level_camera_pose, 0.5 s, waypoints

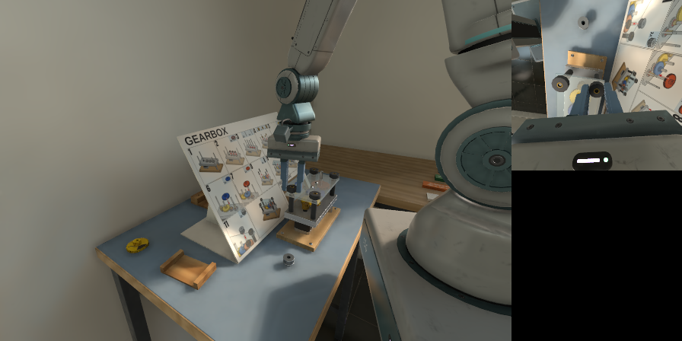R 84 246 513, 0 100 -1, -94 0 34, 24. Base. Camera 1231, -1 37 93, 100 1 0
R521561378500600499406500534024 B500500500

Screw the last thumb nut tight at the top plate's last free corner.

R521561378500600499500501600000 B500500501
